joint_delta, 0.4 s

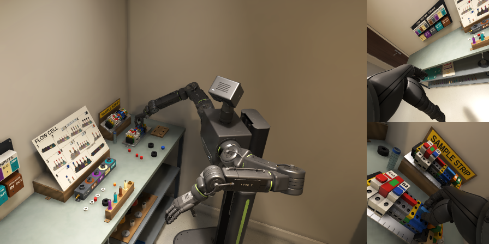R joints 61 94 -92 84 66 -27 46, 410 -638 72, 2 0 -100, 83 -56 2, 2, tips 12 32 104, 19 47 105, 4 47 105, -9 36 47, -18 35 43. L joints 52 121 -41 118 109 -57 8, 361 468 350, 0 0 -100, -100 0 0, 81, tips 13 10 103, 18 -89 104, 3 -90 105, -11 -90 102, -24 -88 86. Torso joints 732. Base. Camera 589 1232 1193, -22 -84 -49, -97 21 8

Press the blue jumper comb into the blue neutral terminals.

R500500502499506495492498t502517493i499491497m500492496r500499500l500500500 L498499504500500498503500 B500500500
